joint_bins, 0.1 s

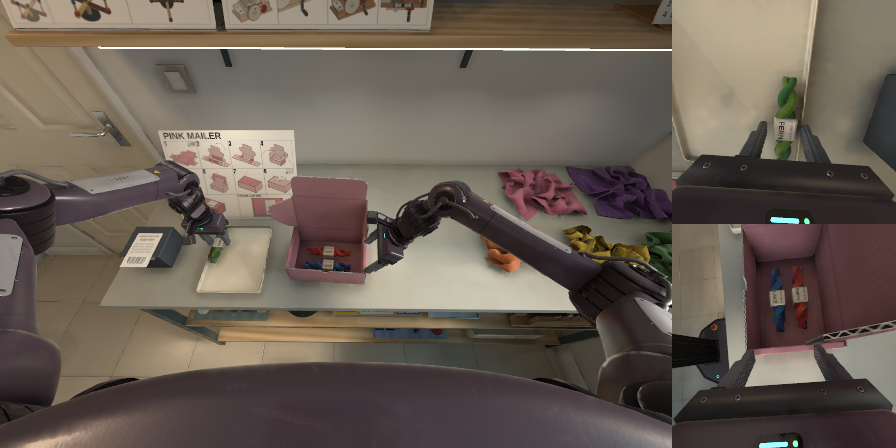R joints 45 44 -61 96 -67 -11 40, 458 -94 940, 4 46 -89, 100 -8 0, 84. L joints 84 42 -125 61 -53 13 -67, 541 385 880, 0 0 -100, 3 100 0, 47. Torso joints 860. Base. Head 0 54. Camera 125 1 1561, 58 0 -81, 0 -100 0

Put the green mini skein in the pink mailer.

128 128 128 128 128 128 128 195 128 128 128 128 128 128 128 105 128 128 128 128 128 128
